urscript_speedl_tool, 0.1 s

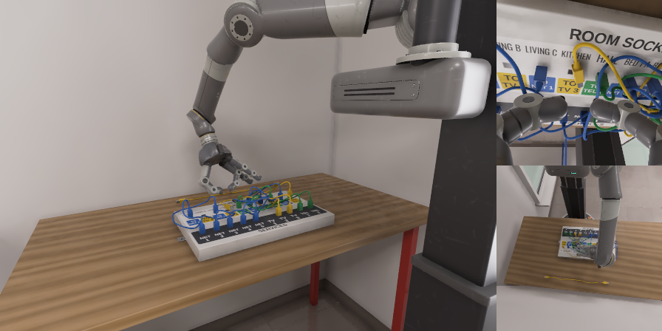R -80 304 904, 32 89 -34, 81 -7 58, 22, tips 0 -24 158, 30 125 157, 0 21 160, -30 124 157. Base. Camera 404, 0 23 97, 100 1 0

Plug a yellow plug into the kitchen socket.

speedl(in_tool([0.002, 0.000, 0.007, 0.01, -0.04, 0.04]), a=5)
rq_move(218)
set_thumb([0.000, 0.000, 0.000])
set_index([0.000, 0.000, 0.000])
set_middle([0.000, 0.000, 0.000])
set_ring([0.000, 0.000, 0.000])
set_base([0.000, 0.000, 0.00])
